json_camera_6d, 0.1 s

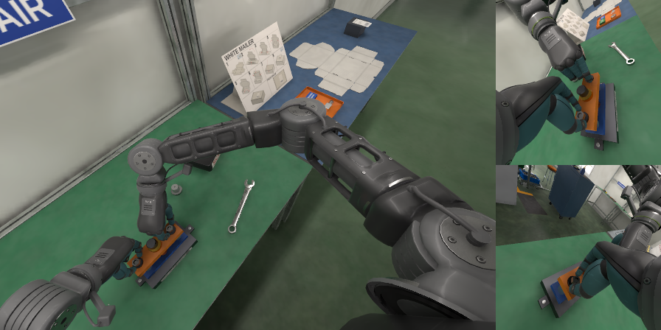R -219 176 580, 0 55 83, -11 83 -55, 11, tips 16 28 125, 15 64 126, 7 44 63, -10 42 56. L -286 245 534, -1 56 83, -11 82 -56, 12, tips 14 -28 125, 16 -64 126, 6 -45 63, -10 -42 57. Base. Camera 701, 0 -55 -83
{"right": {"position": [-0.219, 0.176, 0.580], "rotation": [0.994, 0.088, -0.061, -0.107, 0.828, -0.550], "gripper": 0.011, "thumb": [0.016, 0.028, 0.125], "index": [0.015, 0.064, 0.126], "middle": [0.007, 0.044, 0.063], "ring": [-0.010, 0.042, 0.056]}, "left": {"position": [-0.286, 0.245, 0.534], "rotation": [0.994, 0.099, -0.051, -0.111, 0.824, -0.555], "gripper": 0.012, "thumb": [0.014, -0.028, 0.125], "index": [0.016, -0.064, 0.126], "middle": [0.006, -0.045, 0.063], "ring": [-0.010, -0.042, 0.057]}, "base": [0.000, 0.000, 0.000]}

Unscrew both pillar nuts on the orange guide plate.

{"right": {"position": [-0.218, 0.176, 0.581], "rotation": [0.913, 0.339, -0.228, -0.409, 0.760, -0.505], "gripper": 0.011, "thumb": [0.015, 0.028, 0.125], "index": [0.015, 0.064, 0.126], "middle": [0.007, 0.044, 0.067], "ring": [-0.010, 0.041, 0.061]}, "left": {"position": [-0.286, 0.245, 0.534], "rotation": [0.907, 0.352, -0.230, -0.420, 0.754, -0.505], "gripper": 0.011, "thumb": [0.015, -0.029, 0.125], "index": [0.015, -0.064, 0.125], "middle": [0.006, -0.044, 0.071], "ring": [-0.010, -0.042, 0.061]}, "base": [0.000, 0.000, 0.000]}
